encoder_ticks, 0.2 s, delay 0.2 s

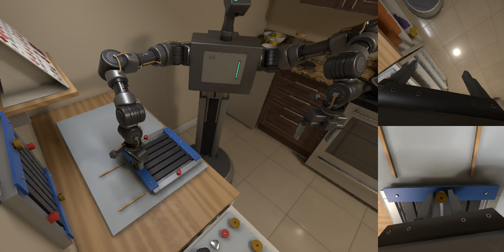R joints 102 38 -125 85 -64 12 -10, 573 -367 910, 0 0 -100, -55 -84 0, 34. L joints 133 38 -131 102 -73 30 146, 518 345 1119, 0 0 -100, 0 100 0, 110. Torso joints 754. Base. Camera 1080 -122 1621, -75 -3 -66, -8 100 4
3210,2478,631,3010,1320,2186,1934,34,3566,2479,561,3206,1223,2389,3714,110,754,0,0,2048

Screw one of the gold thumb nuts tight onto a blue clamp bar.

3218,2474,614,3014,1332,2191,1332,34,3566,2479,561,3206,1223,2390,3714,110,754,0,0,2048
